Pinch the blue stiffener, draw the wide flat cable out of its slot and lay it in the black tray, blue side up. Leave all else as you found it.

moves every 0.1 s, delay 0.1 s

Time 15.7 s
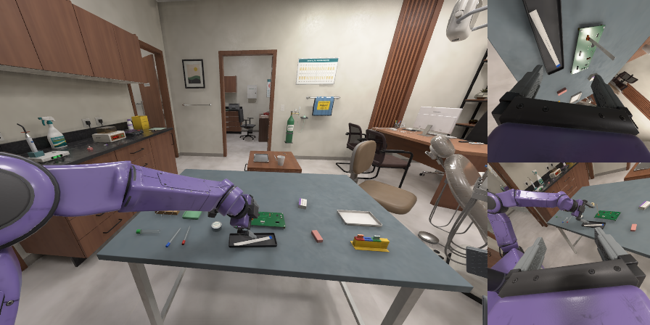C522 R552538273435529570576522562094e629584196 L506600363538579549513443581094e433522280

hold
hold
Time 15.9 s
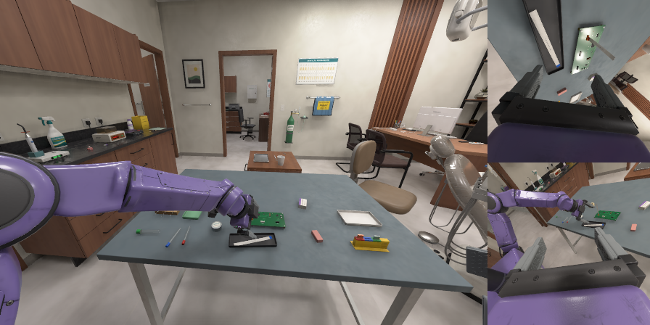C522 R552538273435529570576522562094e629584196 L506600363538579549513443581094e433522280

done
